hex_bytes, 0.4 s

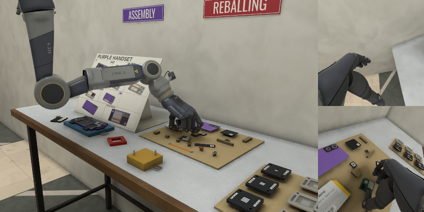R 93 306 817, 9 99 15, 86 0 -51, 27, tips 17 17 107, 16 76 108, 6 44 74, -10 40 66, -22 39 60. L -609 -111 1266, 0 100 0, -40 0 -92, 96, tips 15 12 123, 21 -106 124, 4 -106 125, -13 -107 122, -28 -104 102. Base. Camera 335, 0 25 97, 100 -1 0

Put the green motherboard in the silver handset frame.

7D480390D8128157E7B57800800800800800800800800800800800800800800800800800800800800800000800800800800800800800800800800800800800800800800800800
